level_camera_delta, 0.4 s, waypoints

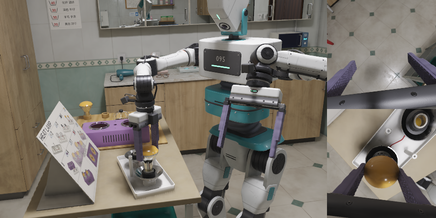R -77 494 1034, 0 100 0, 60 0 80, 78. L 204 356 754, -27 86 -43, -85 0 53, 128. Base. Camera 625, -1 30 95, 100 4 0

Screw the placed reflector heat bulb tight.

R501500501500566500495 L500500500501501499500 B500500500
